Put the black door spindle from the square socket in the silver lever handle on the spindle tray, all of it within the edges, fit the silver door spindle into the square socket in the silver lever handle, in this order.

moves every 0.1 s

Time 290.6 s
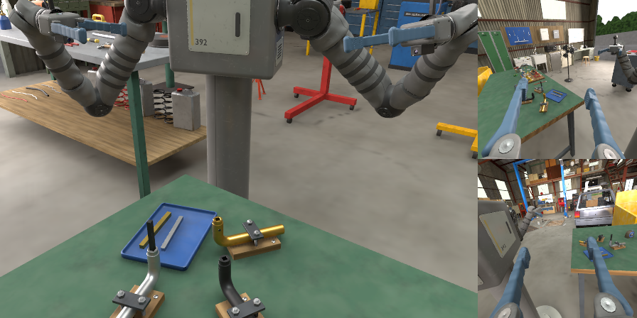C527 R421539494590507458458498409124e384605559 L563534448407507463466527590124e615591528

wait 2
L499499499499500501500
L497498497498501502500
L494496495497502503500
L491495493497503504500e499501492
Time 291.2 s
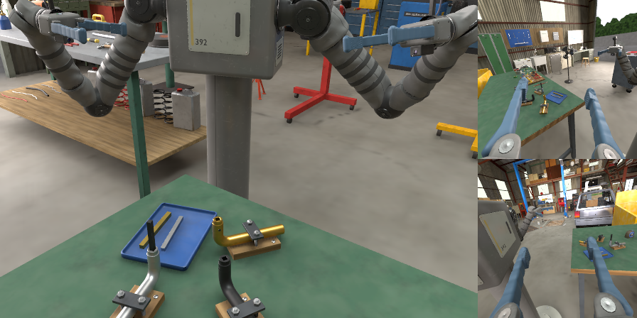C527 R421539494590507458458498409124e384605559 L562533448407505464466528590124e615591527

L488493491495504505500e498502491
L485491489494505507500e497503488
L483489486493505509500e495504485
L481487484493505511500e494505483
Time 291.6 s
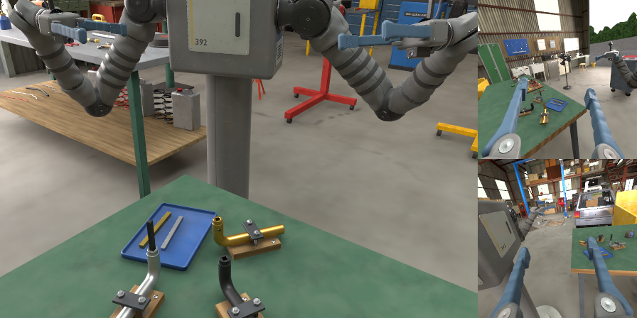C527 R421539494590507458458498409124e384605559 L558530444405496469469531590124e614592523

L479486482492505512500e493506480
L476484480492505513500e491506478
L473483477492505514500e491506475
L471482475493505515500e490505473
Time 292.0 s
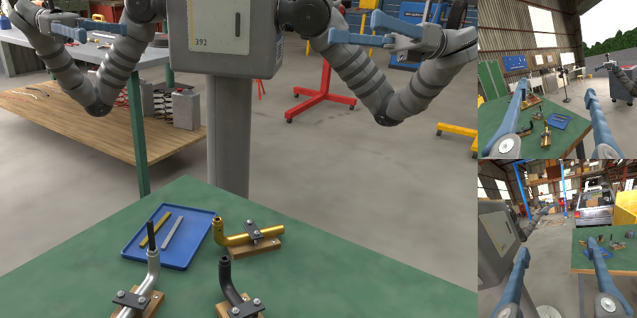C527 R421539494590507458458498409124e384605559 L550525438405480476470535589124e611594516

L469482473494504516500e489505472
L467483470495503517500e488504471
L465484468496502517500e487503470
L461487465498501517500e486502468
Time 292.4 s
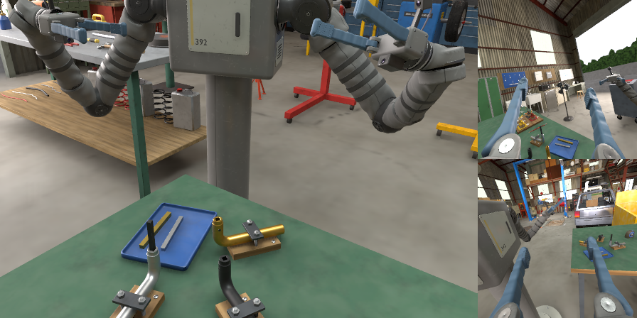C527 R421539494590507458458498409124e384605559 L541520430409464482469535588124e608595506

L458489462501501516500e485501467
L453493460503500515500e485499466
L449496458506499513500e484498465
L444501456510498512500e482497465
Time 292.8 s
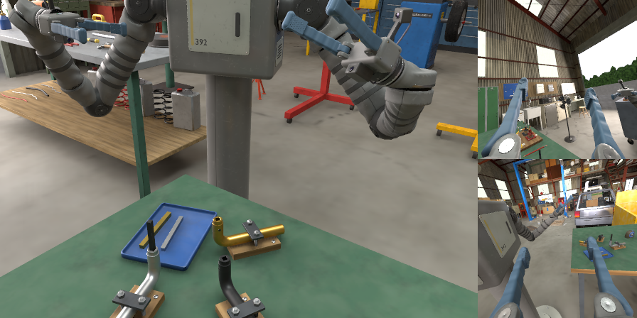C527 R421539494590507458458498409124e384605559 L525516416417447483464527589124e603594495

L438504455515498510500e480496464
L432508455520499509500e477494462
L425511457524500507500e475492460
L419516460527502505500e472489458
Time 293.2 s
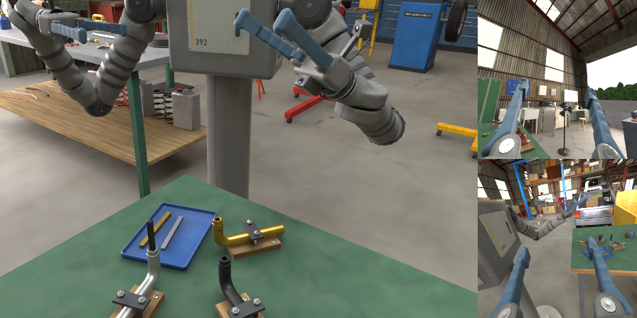C527 R421539494590507458458498409124e384605559 L503518402424442472462506592124e595593482

L413520465529502502500e470486457
L409526471531503499500
L408533479531502496500
L410540486530501493500
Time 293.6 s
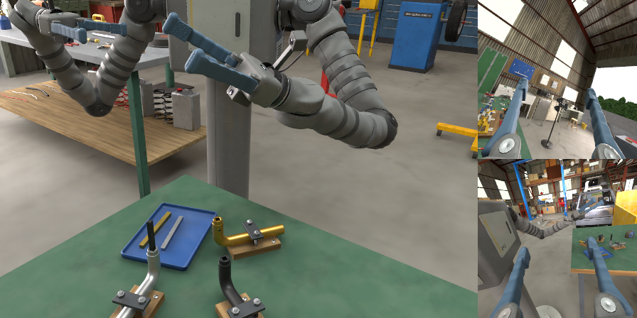C527 R421539494590507458458498409124e384605559 L474525391423453457465476590124e584589468

L414546493528499489500
L422551499525498486500
L433555504522497483500
L446558506519496481500e481459465
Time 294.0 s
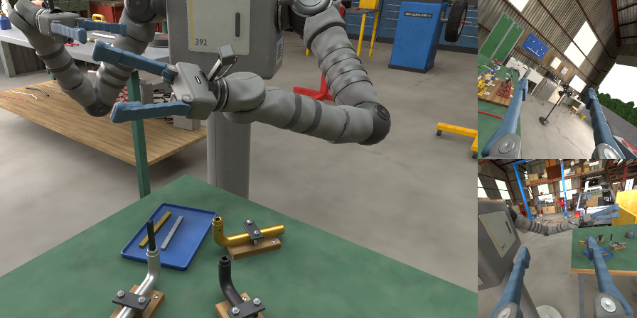C527 R421539494590507458458498409124e384605559 L447540390419476446459456580124e574580456

L460558507516494479500e485455467
L475557505513492478500e490452470
L490556503510491477500e493451473
L503553499508490478500e495452477
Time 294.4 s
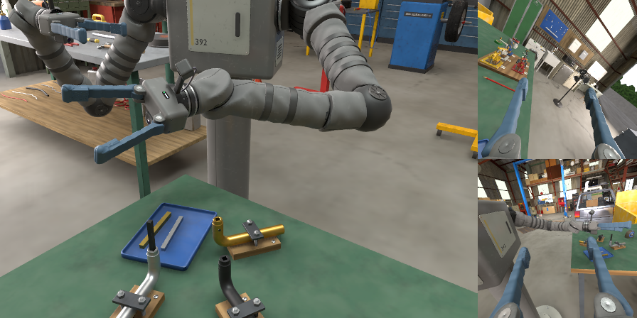C527 R421539494590507458458498409124e384605559 L437557392421501439446454570124e569567446

L515550494506488478500e497453480
L524545490504487479500e498455483
L532540487502486479500e499457486
L537534485501486481500e499459489
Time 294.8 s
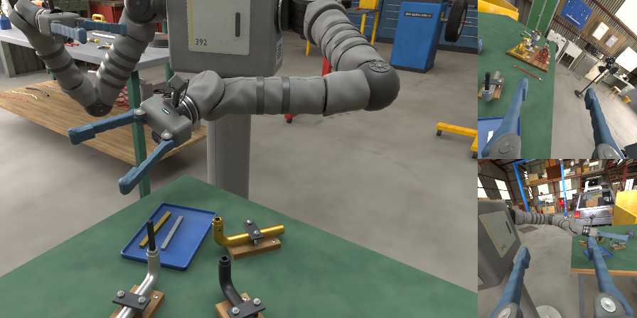C527 R421539494590507458458498409124e384605559 L443575390434524428425468558124e569553441

L541528484500486482500e500462491
L542522483499487484500e500465493
L542518483498487485500e500469495
L540513484498488486500e500473496
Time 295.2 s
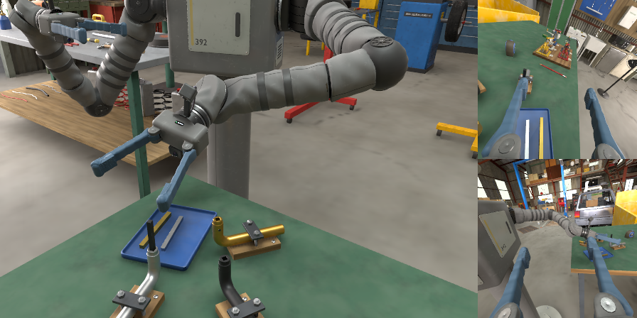C527 R421539494590507458458498409124e384605559 L456583384451533419413484546124e569541438

L537510486498489488500e500476497
L533506487498491490500e501480498
L528504489498492492500e501484499
L522502492498494494500e500488499
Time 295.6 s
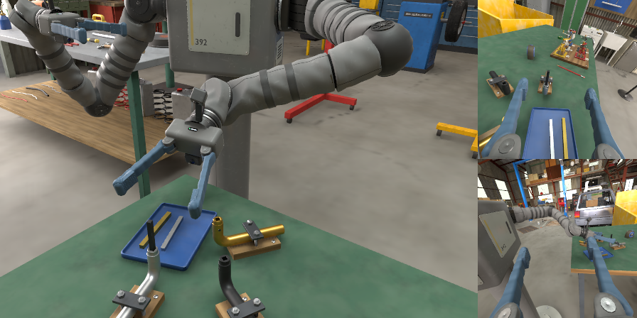C527 R421539494590507458458498409124e384605559 L467586380464536414407496537124e570534438

L516501495498496496500e500491499
L510501497499497497500
hold
hold
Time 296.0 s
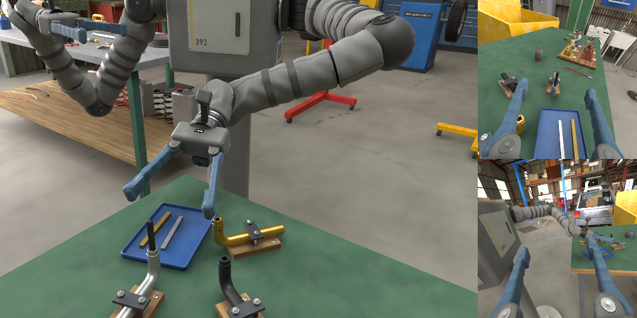C527 R421539494590507458458498409124e384605559 L471586378469536412406500533124e570532437

hold
L499502496500500500477
L499504492500499500460
L498508486500499500460
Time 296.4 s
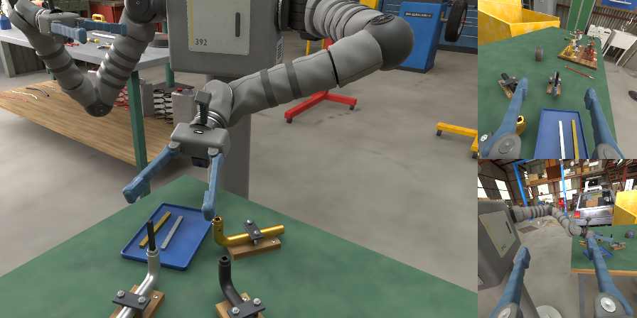C527 R421539494590507458458498409124e384605559 L471586377469536412406500533124e569532437

L497510481500498500460
L495511478500498500500
L495511477500498500460
L495509479500499500460
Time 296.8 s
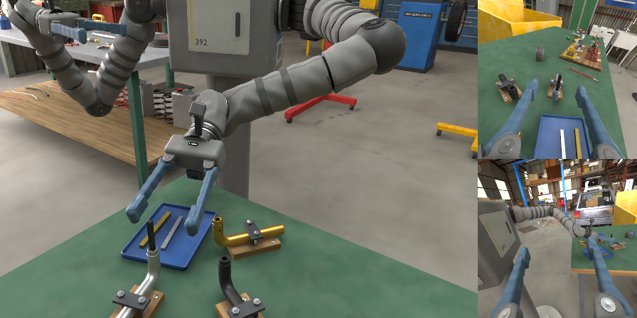C527 R421539494590507458458498409124e384605559 L470590370471536411405500531084e566534437

L495507483500500500460
L496505488500500500460
L498504492500500500460
L499502496500500500466
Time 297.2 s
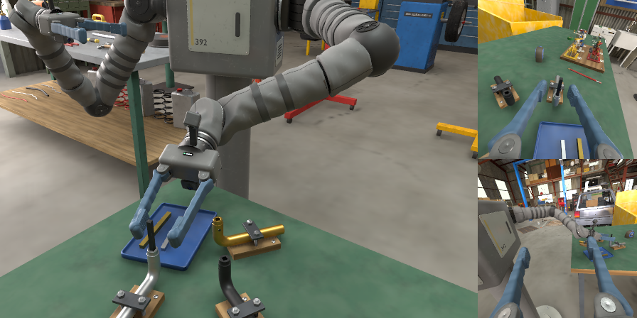C527 R421539494590507458458498409124e384605559 L469592366472536411405500530047e563535436

hold
hold
L500500500500500500474
hold
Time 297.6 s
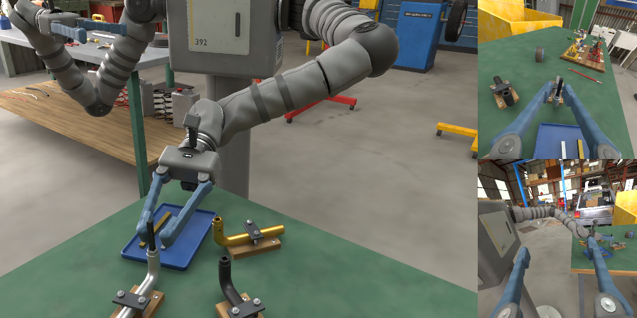C527 R421539494590507458458498409124e384605559 L469592365472536411405500530011e563535436

hold
hold
hold
L502497499
L502492499
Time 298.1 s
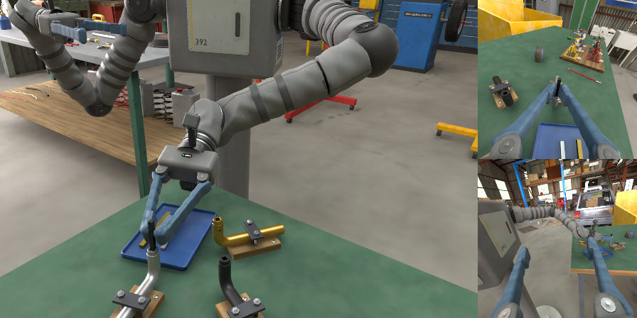C527 R421539494590507458458498409124e384605559 L468592365471536411405500531006e563535436

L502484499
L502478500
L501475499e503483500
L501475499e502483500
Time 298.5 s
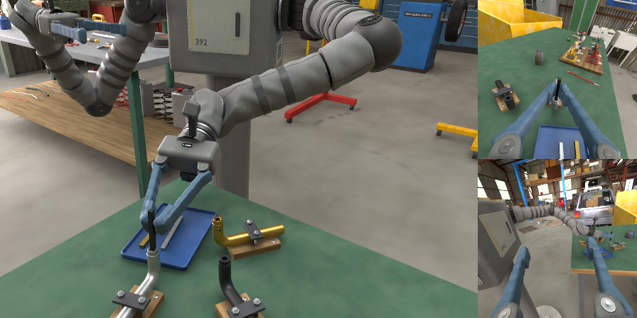C527 R421539493590507458458498409124e384605559 L468587366471536411405500531006e564532436

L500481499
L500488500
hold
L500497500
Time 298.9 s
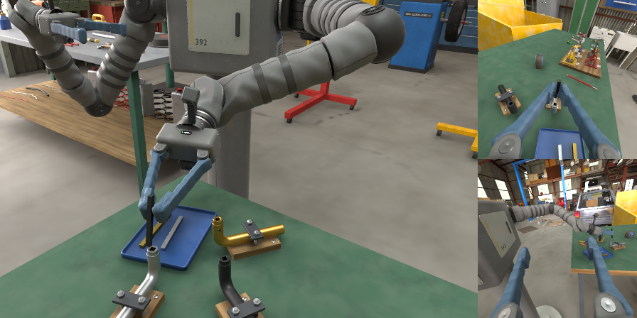C527 R421539494590507458458498409124e384605559 L469581365472536411405500530006e564528436

hold
hold
hold
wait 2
L501499502502498504500
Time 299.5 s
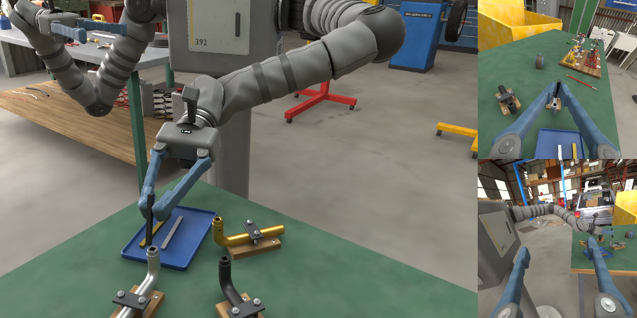C527 R421539494590507458458498409124e384605559 L469581365472536411405500530006e564528436

L502498505504496508500
L503498510509492516500
L503498514512488522500
L504500516515485527500
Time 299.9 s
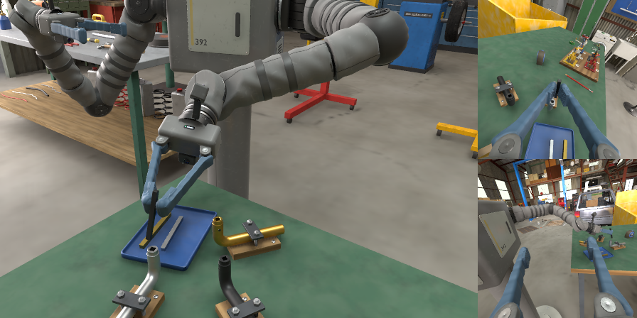C527 R421539494590507458458498409124e384605559 L469580368473539412404484523006e566530437

L505502517516483530500
L505503518517482532500e509514503
L505504518517481532500
L504504518517480531500
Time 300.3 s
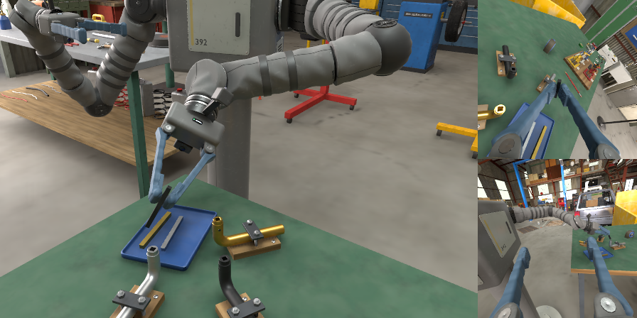C527 R421539494590507458458498409124e384605559 L471581374475547415414449498006e569535438

L505504518517480531500
L505505518516479530500
L505505519516478530500
L505505519516477529500
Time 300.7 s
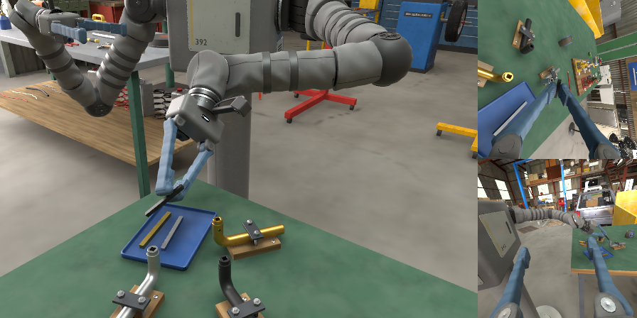C527 R421539494590507458458498409124e384605559 L473583380477554419440427468006e571541439

L505505519516476529500e501513503
L505506518516475529500e500512502
L504506518516475528500
L505507518516474527500
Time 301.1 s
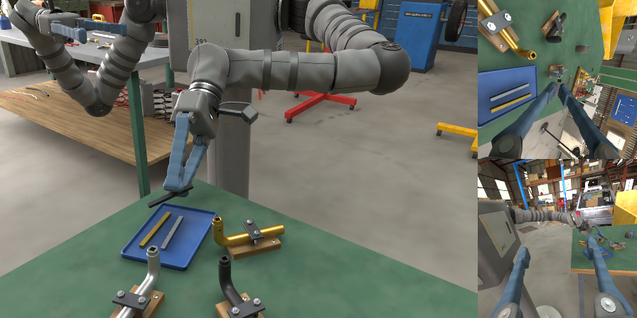C527 R421539494590507458458498409124e384605559 L474584386479562424478421442006e572545440

L505507519515474527500
L505508519515473527500
L505508519514472526500
L505508518514471525500
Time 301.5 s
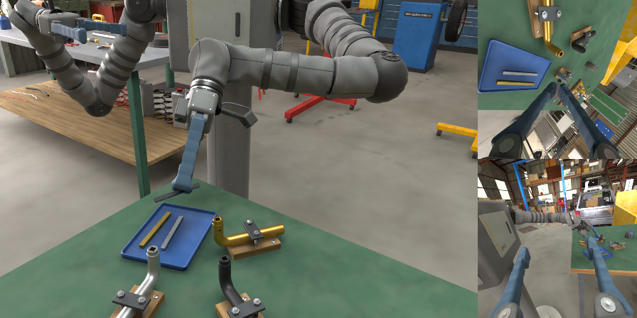C527 R421539494590507458458498409124e384605559 L476587392481568430521433429006e572550441

L504508519514470525500
L505508518514470524500
L505509518514469524500
L505510518513469523500
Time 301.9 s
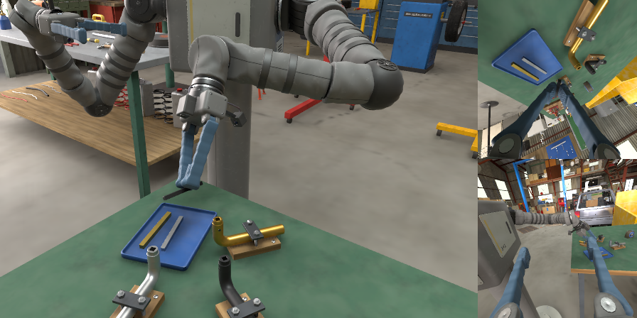C527 R421539494590507458458498409124e384605559 L478589398484575435560455434006e571554442

L504513518513469522500e498507502
L504521516513469521500
L504529513512469520500
L503536510511471518500
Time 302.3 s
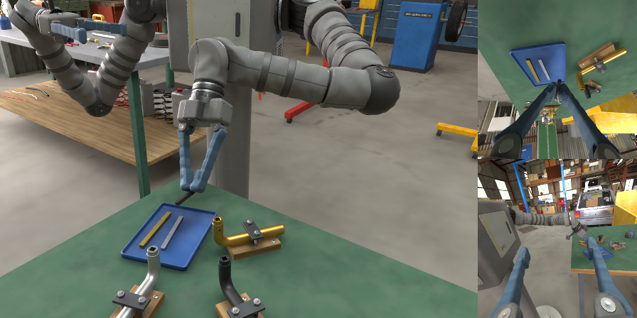C527 R421539494590507458458498409124e384605559 L479595403487580442588482456006e570558443

L502537508509475515500
L501530506507482511500
L501520503504489507500
hold
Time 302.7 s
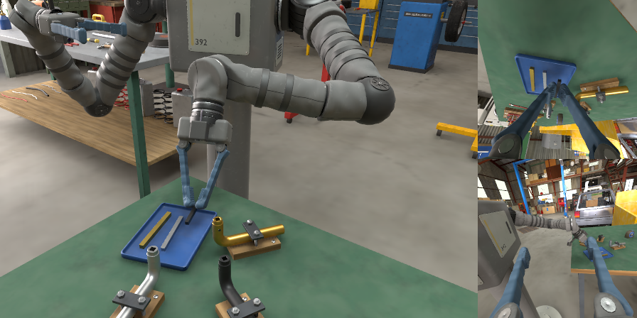C527 R421539494590507458458498409124e384605559 L480606405489584446597498477006e570564445

L500504501501498502500
hold
hold
L500500500
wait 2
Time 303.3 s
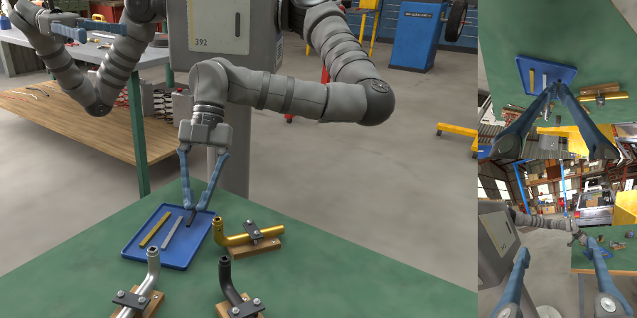C527 R421539494590507458458498409124e384605559 L480607406488584447598500479006e570565446

L500505500499500500500
L500510499
L500514499
L499515500499500500500
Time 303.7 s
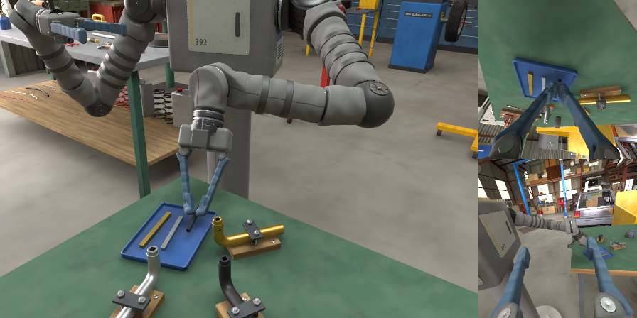C527 R421539494590507458458498409124e384605559 L480610405488583446598500479006e570566446

L500513500
L500509500499500500500
hold
L500502500500500500510
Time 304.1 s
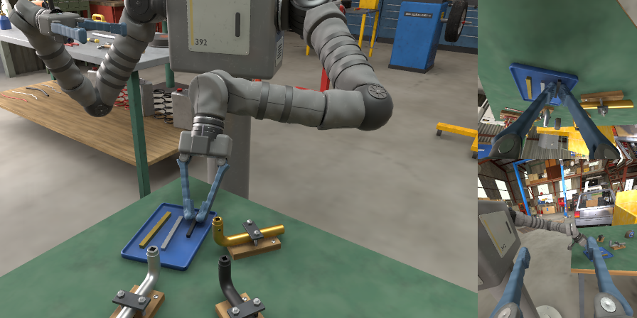C527 R421539494590507458458498409124e384605559 L480613405488583445598500479006e570568447

L500501500500500500508
hold
hold
hold
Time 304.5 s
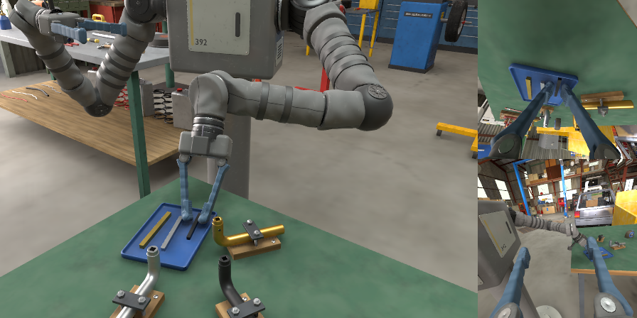C527 R421539494590507458458498409124e384605559 L480613405488583445598500479014e570568447

hold
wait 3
L500495500
L498491499501500500500
L493487495504500499500
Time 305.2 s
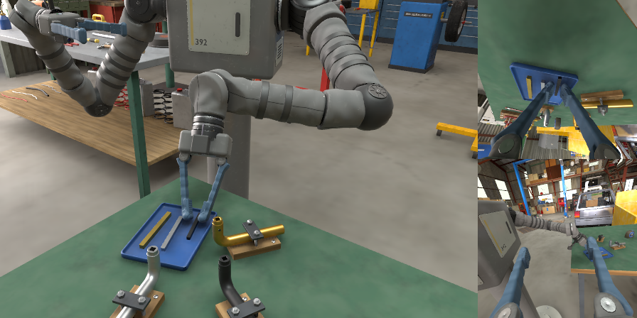C527 R421539494590507458458498409124e384605559 L480612405488583445598500479014e570567447

L486486492509500498503
L479488487514500497500
L474492486516500497500
L477495488514500497500
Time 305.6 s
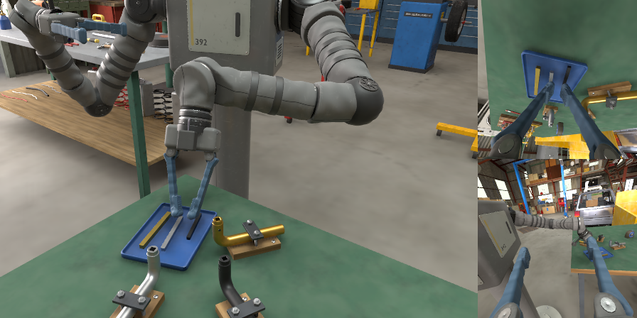C527 R421539494590507458458498409124e384605559 L475608402490588454598499479014e561563443

L484497492510500498500
L491498496506500499500
hold
hold
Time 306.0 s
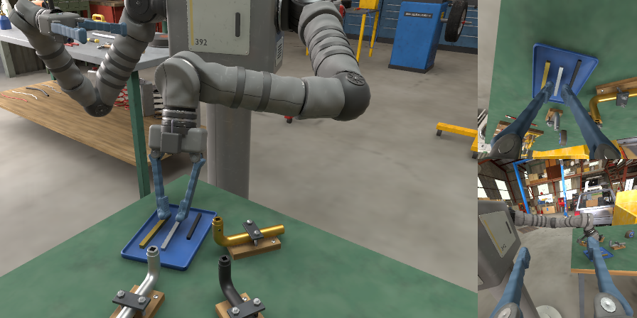C527 R421539494590507458458498409124e384605559 L470607400493593465598500479017e555560441

hold
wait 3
L501503498
L501507497
L501511496
